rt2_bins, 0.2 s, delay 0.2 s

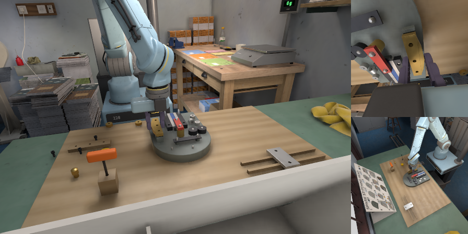R 496 109 69, 0 0 -100, 0 -100 0, 28. Camera 1021 46 349, -88 19 -44, 23 97 -4

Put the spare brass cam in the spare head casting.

0 128 127 126 128 128 128 255
